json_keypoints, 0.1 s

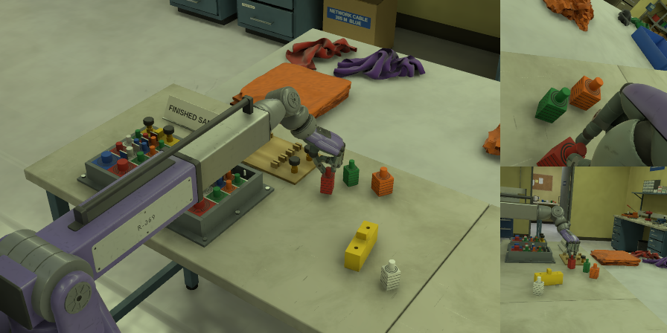R 801 236 83, 0 0 -100, 88 -48 0, 0, tips 15 38 121, 16 62 122, 7 33 79, -8 29 72, -16 30 62. Base. Camera -58 -935 1115, 39 72 -58, 87 -50 -3
{"arm": {"points": [801.2, 235.6, 203.3, 792.5, 240.4, 83.3, 810.0, 230.7, 83.3], "thumb": [15.4, 37.8, 121.2], "index": [15.9, 62.3, 122.1], "middle": [7.0, 33.2, 79.4], "ring": [-8.0, 29.2, 71.6], "little": [-16.5, 30.4, 62.4]}, "base": [0.0, 0.0, 0.000]}

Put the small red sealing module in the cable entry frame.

{"arm": {"points": [794.0, 240.2, 245.3, 785.2, 245.3, 125.3, 802.6, 234.7, 125.3], "thumb": [16.1, 45.9, 118.1], "index": [16.9, 55.1, 120.7], "middle": [7.0, 32.1, 75.4], "ring": [-8.0, 28.2, 67.6], "little": [-15.7, 30.8, 59.7]}}
